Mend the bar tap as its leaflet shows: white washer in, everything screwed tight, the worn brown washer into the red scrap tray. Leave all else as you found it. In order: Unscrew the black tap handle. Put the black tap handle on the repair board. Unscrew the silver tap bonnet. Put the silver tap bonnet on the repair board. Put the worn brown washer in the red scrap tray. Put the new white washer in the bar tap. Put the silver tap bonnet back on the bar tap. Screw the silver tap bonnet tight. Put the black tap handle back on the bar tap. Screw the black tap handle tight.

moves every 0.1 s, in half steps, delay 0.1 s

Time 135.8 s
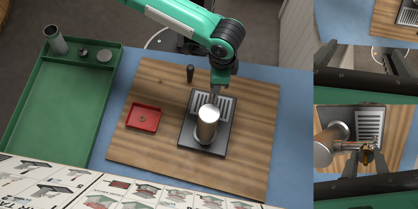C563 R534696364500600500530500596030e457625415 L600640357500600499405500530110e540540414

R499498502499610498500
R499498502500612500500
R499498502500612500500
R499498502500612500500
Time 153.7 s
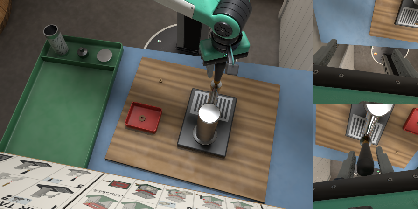C563 R534677364500600500408500462041e455609414 L600640357500600499405500530110e540539413

hold
R499498502500500500460
hold
hold
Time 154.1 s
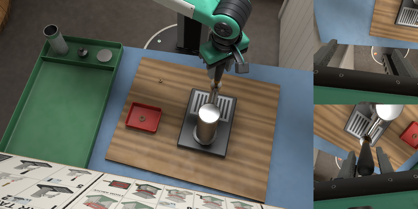C563 R534677364500600500411500455030e455609414 L600640357500600499405500530110e540539413

hold
R499498504498504501500
R499498504500538500500
R497498503500582500500
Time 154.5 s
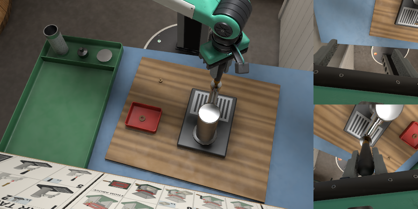C563 R534677364500600499409500458026e455608414 L600640357500600499405500530110e540539413

R499498502500608500500
R499498502500614500500
R499498504499616498500
R497498505499616498500
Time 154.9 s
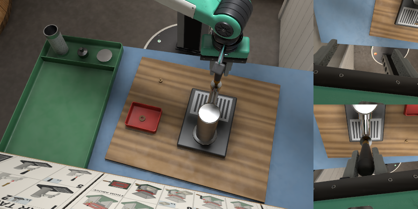C563 R534677364499600500406499533026e456608414 L600640357500600499405500530110e540539413

R499498504499616498500
R499498502501616498500
R499498502501616498500
R499498502499616498500e502492499
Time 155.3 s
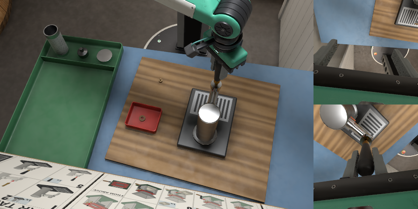C563 R533678364500600500462500592026e456608414 L600640357500600499405500530110e540539413

R499498504500616500500
R499498504500616500500
R499498502499616498500
R499498502499614498500
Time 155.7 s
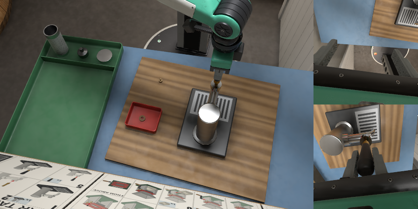C563 R533678364500600500543500590026e456606414 L600640357500600499405500530110e540539413

R499498502499614498500
R501498502500616500500
R501498502500616500500
R499498502499616498500
